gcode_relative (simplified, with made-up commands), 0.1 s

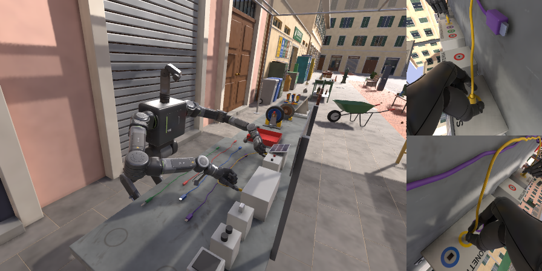R 604 -132 50, 95 -11 -29, 0 93 -37, 0, tips 15 35 125, 17 51 125, 7 44 64, -9 41 57, -21 40 52. L 619 343 44, 83 -1 -55, 2 100 0, 13, tips 15 -27 124, 15 -68 126, 7 -43 74, -10 -40 66, -21 -39 59. Base. Camera 856 -922 653, -47 80 -38, 85 53 5

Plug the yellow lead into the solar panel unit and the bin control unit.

T1 G91 G1 X1.5 Y-0.5 Z0.1
T1 M100 (thumb) 0.5 3.7 -2.6
T1 M100 (index) 1.1 -3.2 -3.0
T1 M100 (ring) -0.9 0.7 -0.7
T2 G91 G1 X0.0 Y0.0 Z0.0 A0.0 B0.0 C0.0 S13.3
